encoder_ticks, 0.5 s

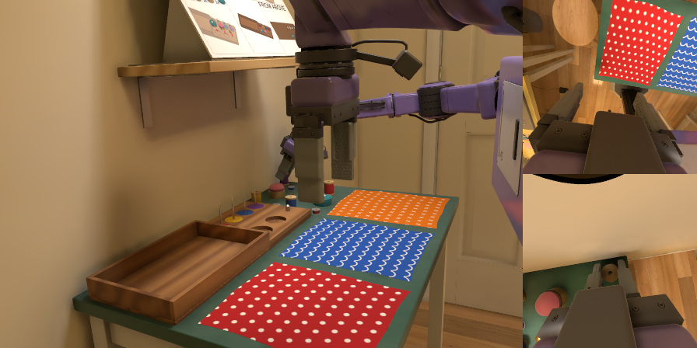R joints 79 63 95 67 -84 -64 34, 662 -513 34, 49 -9 -87, -16 -99 1, 29. L joints 157 66 49 128 -20 -115 83, 360 250 232, 0 0 -100, -17 -99 0, 94. Torso joints 647. Base. Camera 252 758 373, 34 -91 -24, -94 -34 -5
2945,2762,3128,2812,1089,1321,2437,29,3831,2801,2608,3504,1820,735,2987,94,647,0,0,2048

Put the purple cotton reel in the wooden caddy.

2978,2784,3127,2850,1100,1278,2465,26,3831,2802,2608,3504,1820,734,2987,94,647,0,0,2048
